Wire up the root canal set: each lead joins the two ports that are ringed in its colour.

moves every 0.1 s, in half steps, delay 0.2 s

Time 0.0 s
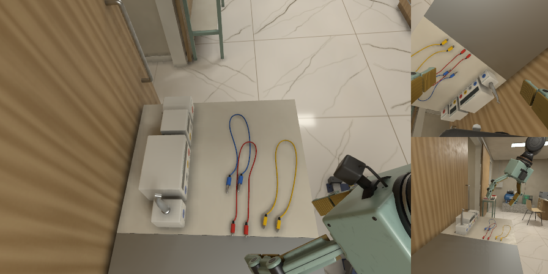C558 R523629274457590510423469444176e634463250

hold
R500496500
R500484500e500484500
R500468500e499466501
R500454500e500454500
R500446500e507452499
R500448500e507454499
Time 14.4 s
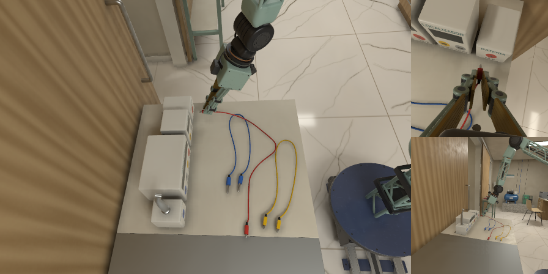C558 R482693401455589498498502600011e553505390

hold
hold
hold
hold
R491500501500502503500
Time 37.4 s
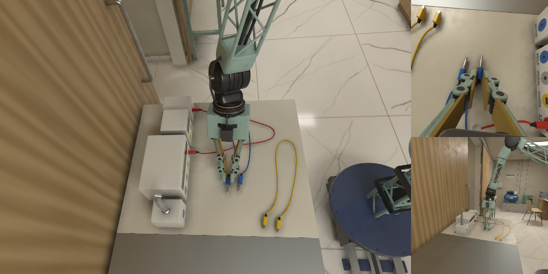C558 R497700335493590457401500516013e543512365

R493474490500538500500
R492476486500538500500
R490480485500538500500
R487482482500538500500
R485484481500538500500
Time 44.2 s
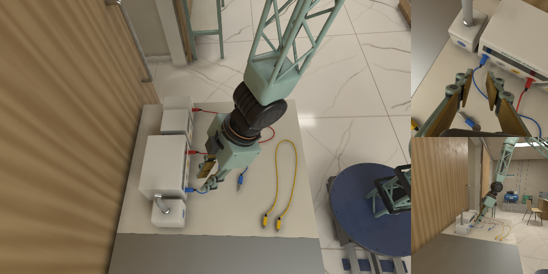C558 R482684326458590485464499593033e553495341

R545500515499462498500
R544502518499462498500
R544506518500462497500
R544508518500464497500
R543512516499464498500
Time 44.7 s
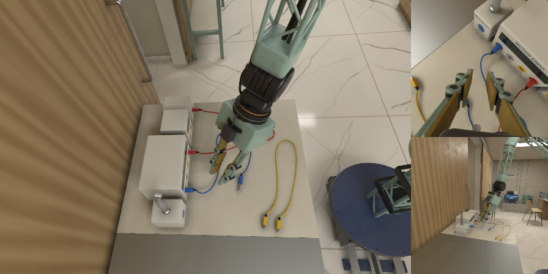C558 R494683330466590472435499576032e554493353

R540514516499462498500
R538518515500462497500
R534520513500462497500
R526524509500462497500
R519524509500464497500
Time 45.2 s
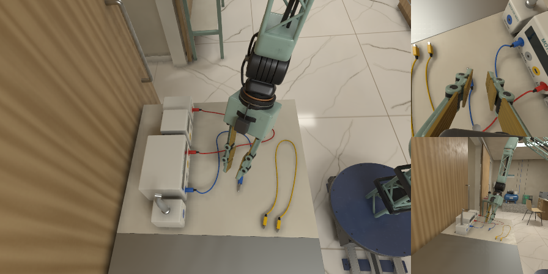C558 R504686334477590463414498550033e553496362

R511520505499470498500
R507514503499476498500
R501508502
hold
R502500499500500500500
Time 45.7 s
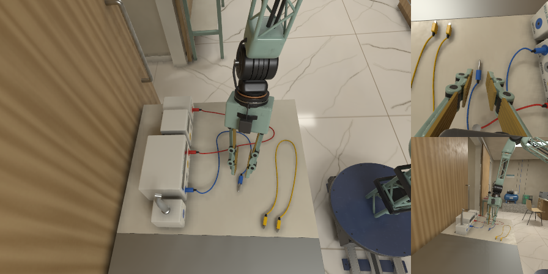C558 R508691336489590458403499525033e550501366

hold
R500502500
R499516498
R499530498
R499540498502498499500
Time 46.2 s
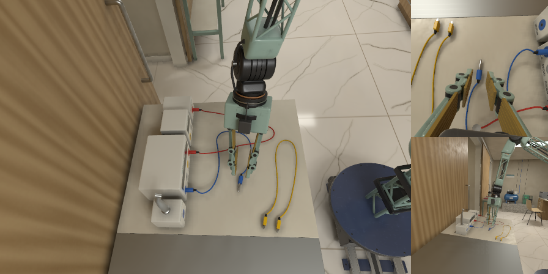C558 R508692336489590458403500525033e549502366

R500538500
R500528500
R502520499
hold
hold
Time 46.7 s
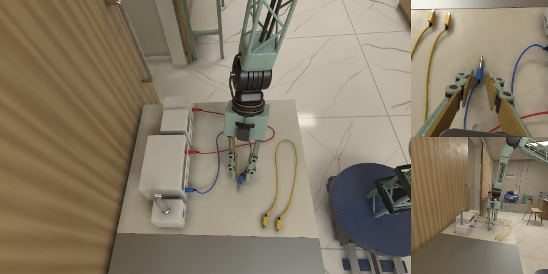C558 R508701335490590459403500524033e545510366

R500504500500500500490
R500504500500500500490
R500504500500500500490
R499504498500500500490
R499502498500500500478
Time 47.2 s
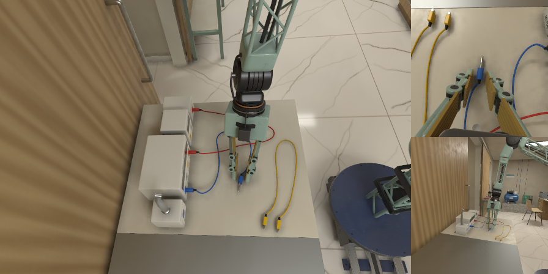C558 R508701335490591459403500524022e545510366

hold
hold
hold
hold
R500494500
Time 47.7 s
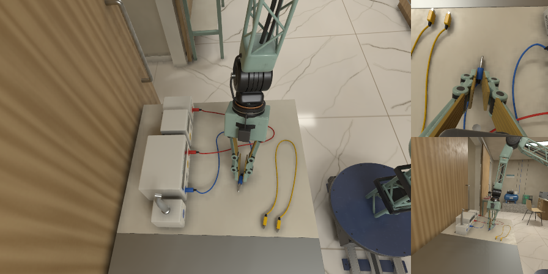C558 R508701335490591459403500524013e545510366

R499486498
R498476497500510500500
R494470492500520500500
R491466484500530500500
R487462475500534500500
R483464465500536500500
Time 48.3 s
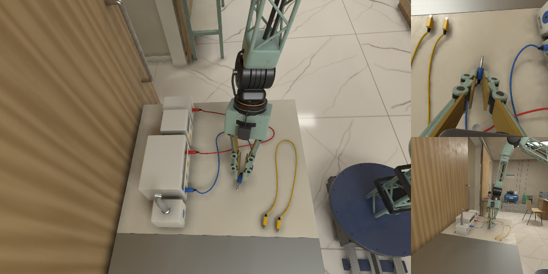C558 R507696334486591460406500533013e548503363

R481470462500536500500
R477478457500536500500
R475484457500536500500
R472486456500536503500
R472490456500536503500
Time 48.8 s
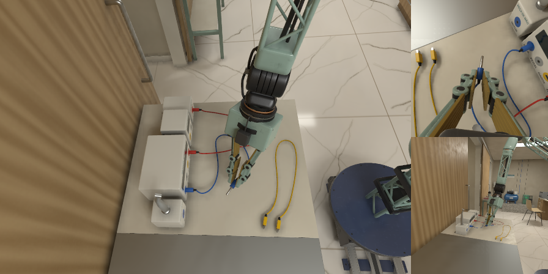C558 R502688325474591467422500562013e552496350

R472496456501536502500
R470500457501536502500
R467502457501536502500
R465506461501536502500
R464510462501536502500
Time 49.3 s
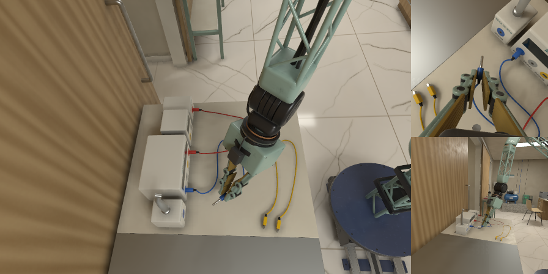C558 R495687313464591477446500584013e553495333

R463514465500536503500
R465516471500536503500
R464518476501536502500
R470520485501534502500
R474518491501534502500
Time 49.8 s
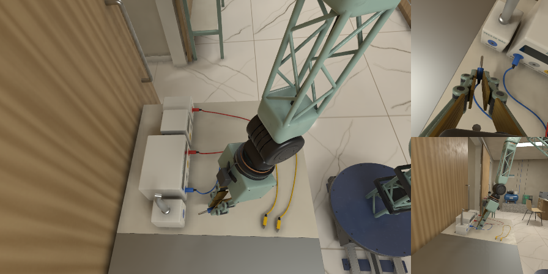C558 R486690304459591489476501597013e552501318

R481514497502530503500
R487512499501526502500
R491508501501516502500
hold
hold
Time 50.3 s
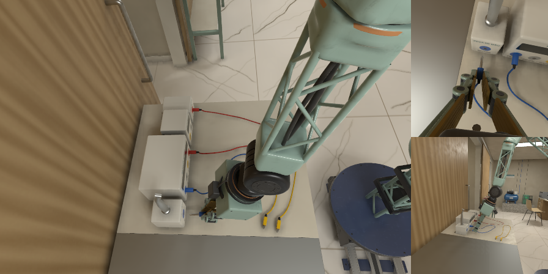C558 R480694302457590501503500600013e551505310

hold
R490498500
R482498498
R478500500
R481500501
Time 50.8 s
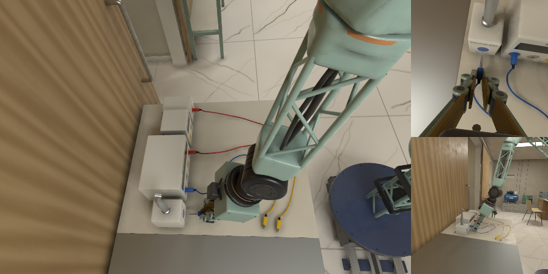C558 R479694302457590502504500600013e550506310

R481498501498500501500
R481500501
R477500502
R476500500
R476498500
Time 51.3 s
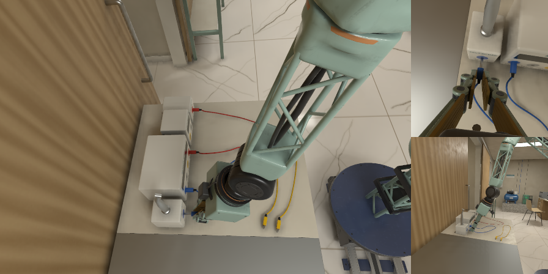C558 R474694303457590501504500600013e549507312

R476500500
R471498501
R466498500
R460498501
R464502501
